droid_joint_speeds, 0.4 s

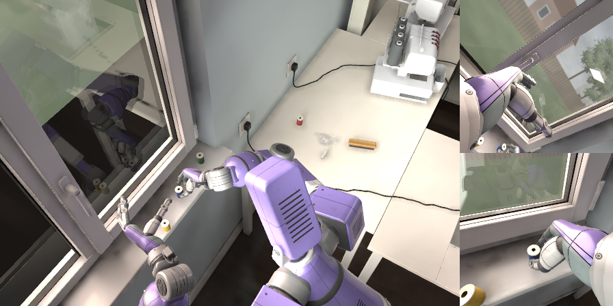R joints 106 34 -58 115 39 -94 110, 595 -49 243, 33 49 -81, 83 -55 0, 12, tips 15 29 124, 15 67 125, 6 45 63, -10 43 56. L joints 117 43 -8 119 65 -90 120, 470 179 622, 47 -88 2, -88 -47 4, 96, tips 15 12 123, 21 -106 124, 4 -106 125, -13 -107 122. Torso joints 319. Camera -36 487 1557, 35 -47 -81, -84 -54 -4

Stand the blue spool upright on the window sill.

[-0.07, 0.02, -0.03, 0.02, -0.06, 0.05, 0.01, 1.00, -0.003, -0.013, 0.003, -0.003, 0.009, 0.004, 0.000, 0.000, 0.000, 0.000, 0.000, 0.000, 0.00, 0.00, 0.00, 0.00, 0.00, 0.00, 0.00, 0.00, 0.000, 0.000, 0.000, 0.000, 0.000, 0.000, 0.000, 0.000, 0.000, 0.000, 0.000, 0.000, 0.000]
